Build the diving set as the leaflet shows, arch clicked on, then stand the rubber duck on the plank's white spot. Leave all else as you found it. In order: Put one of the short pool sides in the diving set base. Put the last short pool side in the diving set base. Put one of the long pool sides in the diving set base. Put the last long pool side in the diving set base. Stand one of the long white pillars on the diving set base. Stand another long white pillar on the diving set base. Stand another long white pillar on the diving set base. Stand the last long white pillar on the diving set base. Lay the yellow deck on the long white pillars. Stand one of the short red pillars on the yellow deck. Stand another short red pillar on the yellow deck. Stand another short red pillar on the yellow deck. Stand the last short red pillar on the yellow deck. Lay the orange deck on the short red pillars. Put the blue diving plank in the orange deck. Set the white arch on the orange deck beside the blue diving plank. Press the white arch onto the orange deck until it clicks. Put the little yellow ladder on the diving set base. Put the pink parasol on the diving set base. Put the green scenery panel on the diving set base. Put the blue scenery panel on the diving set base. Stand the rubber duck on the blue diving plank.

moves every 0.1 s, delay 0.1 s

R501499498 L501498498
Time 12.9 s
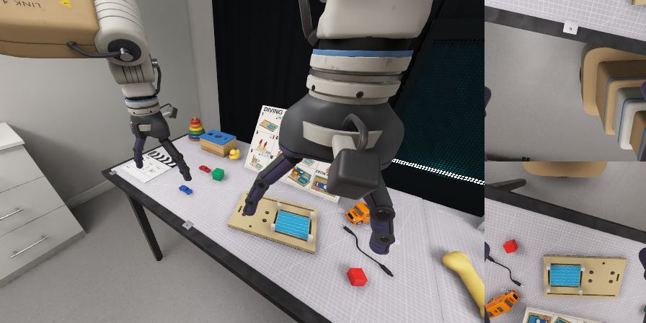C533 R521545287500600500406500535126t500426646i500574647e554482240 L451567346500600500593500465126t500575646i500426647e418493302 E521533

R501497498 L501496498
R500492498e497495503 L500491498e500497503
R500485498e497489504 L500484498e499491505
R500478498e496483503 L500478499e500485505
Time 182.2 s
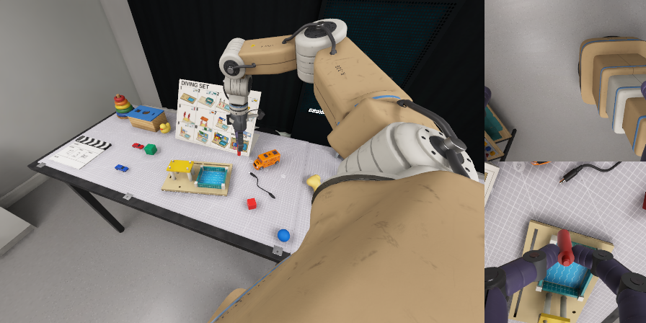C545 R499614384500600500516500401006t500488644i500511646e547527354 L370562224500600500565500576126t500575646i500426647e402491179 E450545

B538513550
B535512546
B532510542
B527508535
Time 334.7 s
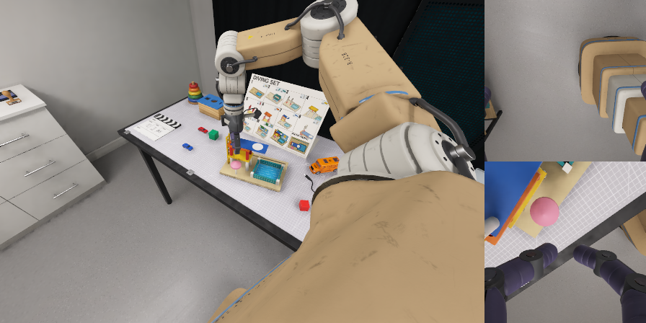C545 R496608375500600500523500403013t500485646i500515646e542519354 L370560224500600500565500576126t500575646i500426647e402489179 E450545

B467486455
B457482442
B451479433
B449479429
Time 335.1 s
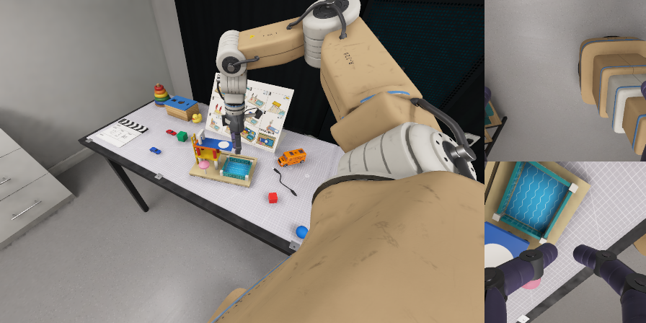C545 R496608374500600500523500403013t500485646i500515646e538519355 L371560224500600500565500576126t500575646i500426647e401489176 E450545

B447479428
B450480433
B459482443
B467485454
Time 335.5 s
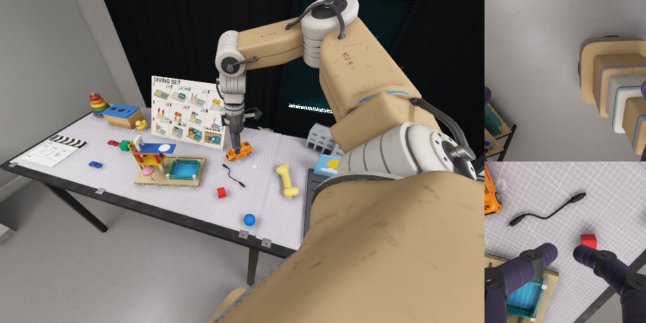C545 R495608375499600500523500403013t500485646i500515646e536519355 L370560224500600500565500576126t500575646i500426647e399489177 E450545

B478490469
B490495486
B495494490
B493487482
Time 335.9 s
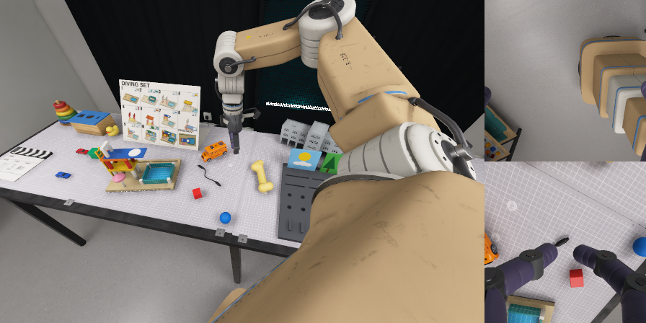C545 R494608375500600500523500403013t500485646i500515646e540519354 L369560224500600500565500576126t500575646i500426647e400490180 E450545

B487477469
B481468456
B477461446
B474456438
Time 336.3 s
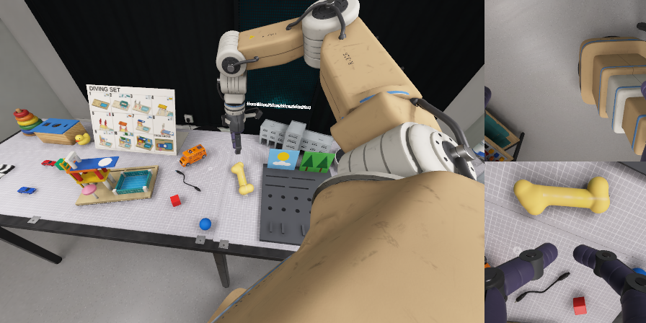C545 R497608375500600500523500403013t500485646i500515646e539519354 L371560224500600500565500576126t500575646i500426647e401489176 E450545

B472453434
B472452434
B473455437
B476460443
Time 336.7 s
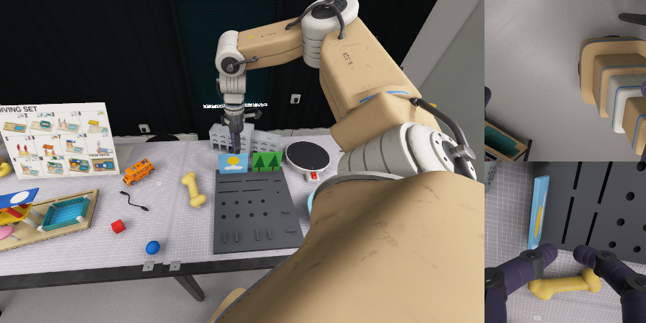C545 R496608375500600500523500403013t500485646i500515646e537519353 L370560224500600500565500576126t500575646i500426647e400489175 E450545

B479466452
B485475465
B491484479
hold
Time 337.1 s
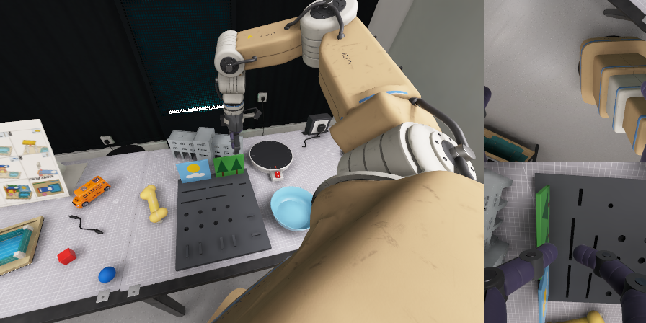C545 R495608374500600500523500403013t500485646i500515646e539519353 L369560224500600500565500576126t500575646i500426647e399490177 E450545

hold
hold
hold
hold
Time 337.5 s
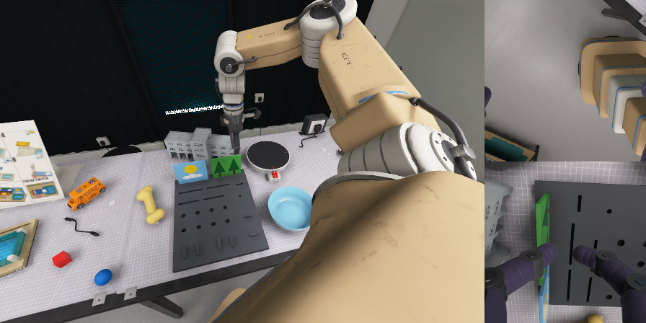C545 R496608375500600500523500403013t500485646i500515646e542519354 L370560224500600500565500576126t500575646i500426647e402490179 E450545

hold
hold
hold
R497499509
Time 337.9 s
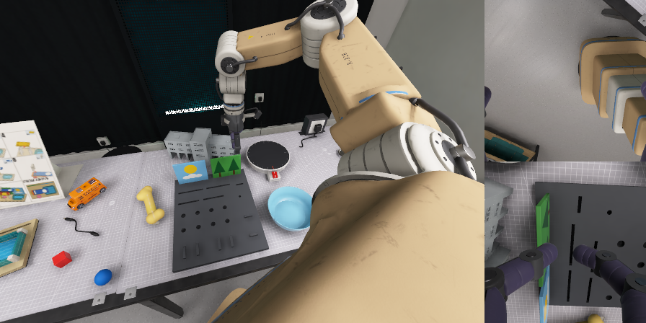C545 R496608375500600500523500403013t500485646i500515646e542519354 L370560224500600500565500576126t500575646i500426647e401489179 E450545

R494502519
R494518518
R496532511e485525504
R499534505
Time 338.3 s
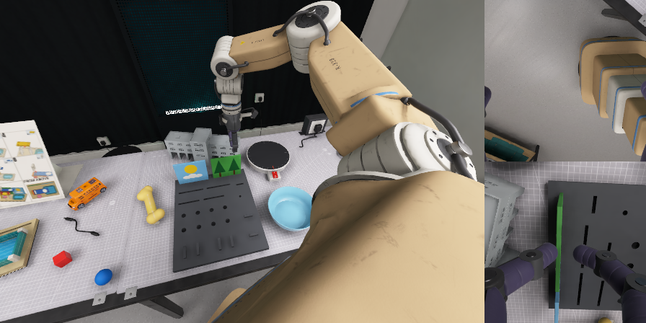C545 R493613382500600499523499403013t500485646i500515646e537521354 L370560224500600500565500576126t500575646i500426647e401489179 E450545

R500527501
R501519498e497516502
R501512498e499513502
R501506499e498509501
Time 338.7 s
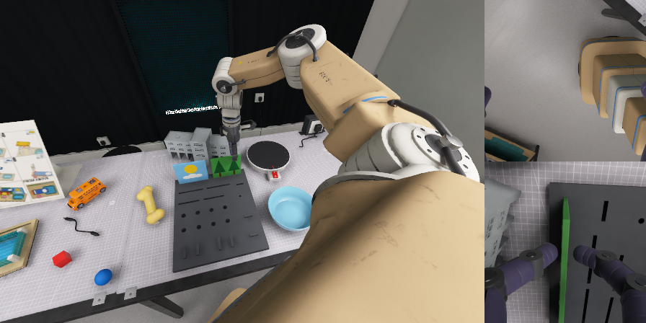C545 R493624382500600500523500403013t500485646i500515646e534530355 L370560224500600500565500576126t500575646i500426647e402489179 E450545

hold
hold
R501498498500501500500t500504500i500496500
hold
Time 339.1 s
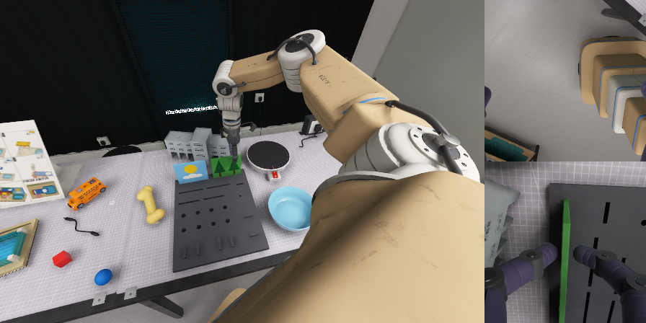C545 R493625382500600500523500403013t500485646i500515646e535532356 L370560224500600500565500576126t500575646i500426647e402489179 E450545

Rt500505500
Rt500504500i500496500
Rt500504500
Rt500505498i500493497
